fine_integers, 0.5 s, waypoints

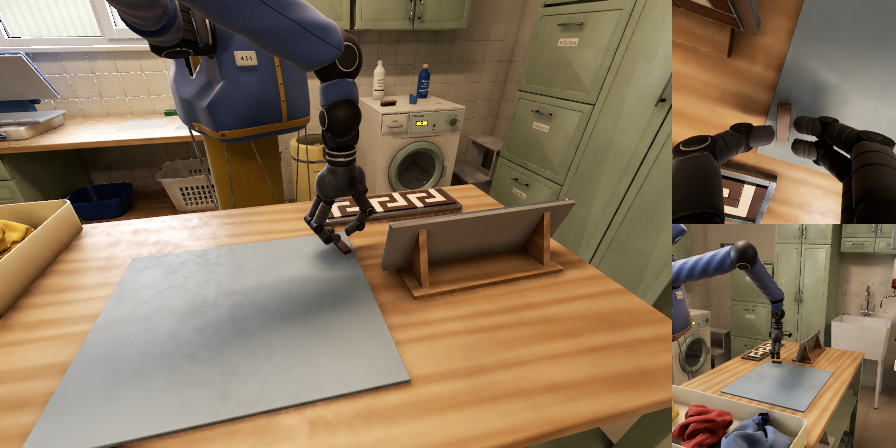R 732 -124 42, 0 0 -100, -17 -99 0, 19, tips 0 -22 159, 15 20 160, -15 20 160. Camera 1202 -486 430, -69 51 -52, 60 80 -1
73191,-12352,4207,-31290,2703,13,1924,0,-2180,15882,1517,1994,16017,-1517,1993,16014

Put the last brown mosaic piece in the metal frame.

73157,-12282,1787,-31294,2730,28,1991,0,-2229,15887,1517,2044,16007,-1517,2043,16005
